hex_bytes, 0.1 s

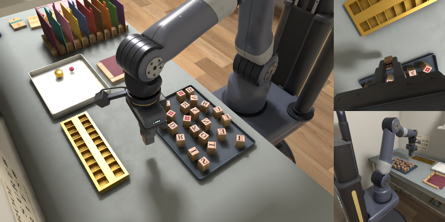R -44 527 407, 0 100 0, -47 0 88, 19. Base. Camera 1390, 0 74 68, 100 0 0

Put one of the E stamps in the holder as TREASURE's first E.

9268727FF8027E7A80DDE800800800
